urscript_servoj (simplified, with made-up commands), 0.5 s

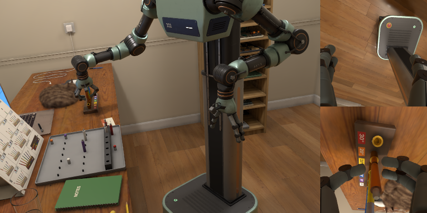R joints 0 40 86 22 -94 11, 382 -554 831, -13 -31 -94, 97 -25 -5, 24, tips 0 -21 130, 12 20 130, -12 20 131. L joints -57 14 141 8 -83 101, 130 259 841, 0 0 -100, 0 -100 0, 126, tips 0 75 145, 12 -74 147, -12 -74 147. Torso joints 788. Base. Camera 895 1005 1429, -49 -77 -40, -82 57 -9
right: servoj([0.0022, 0.7017, 1.4927, 0.3768, -1.6325, 0.1903])
right: rq_move(206)
right: set_thumb([0.000, -0.021, 0.130])
right: set_index([0.012, 0.020, 0.130])
right: set_middle([-0.012, 0.020, 0.131])
left: servoj([-0.9950, 0.2425, 2.4555, 0.1341, -1.4481, 1.7588])
left: rq_move(0)
left: set_thumb([0.000, 0.075, 0.145])
left: set_index([0.012, -0.074, 0.147])
left: set_middle([-0.012, -0.074, 0.147])
set_torso([0.788])
set_base([0.000, 0.000, 0.0000])

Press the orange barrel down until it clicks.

right: servoj([0.0311, 0.6552, 1.3577, 0.3272, -1.5423, 0.1453])
right: rq_move(205)
right: set_middle([-0.012, 0.020, 0.130])
left: servoj([-0.9940, 0.2386, 2.4555, 0.1319, -1.4499, 1.7557])
set_base([0.000, 0.000, 0.0003])
